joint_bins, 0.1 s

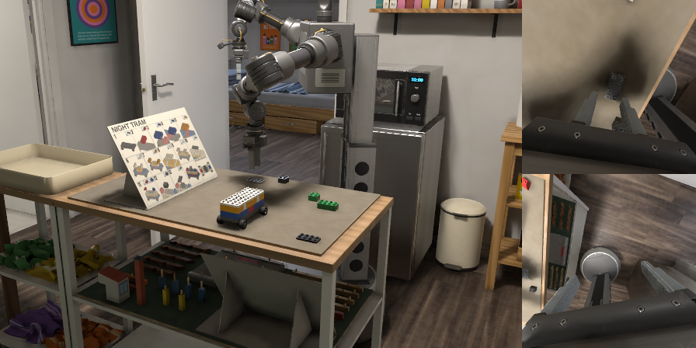R joints 118 35 -99 132 -80 22 -172, 404 -216 351, 0 0 -100, 0 -100 0, 110. L joints 79 53 -112 129 -69 -24 -42, 341 327 82, 0 0 -100, -43 -90 0, 40. Torso joints 822. Base. Camera 377 2264 637, -3 -96 -29, -100 3 0

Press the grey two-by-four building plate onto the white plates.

128 128 128 128 128 128 128 255 125 125 127 125 129 126 127 94 128 128 128 128
